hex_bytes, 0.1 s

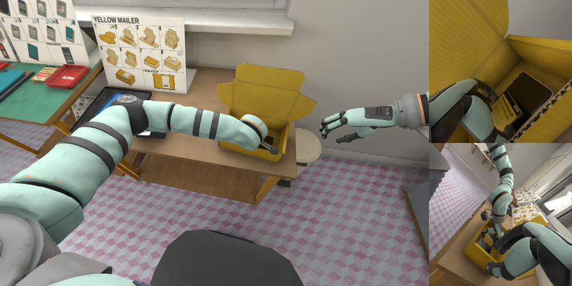R 272 357 219, -16 98 7, -90 -17 39, 24, tips 12 21 104, 18 57 105, 3 58 105. L 108 519 319, 0 100 0, -33 0 -94, 33, tips 12 -9 92, 13 -71 93, 5 -38 53. Base. Head 14 45. Camera 1241, -6 86 51, 100 6 0

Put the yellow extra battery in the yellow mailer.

800800800800800800B438008008008008008008008008007FF8057FC80080080081A8008008007FF7E880E800800826800800800800800
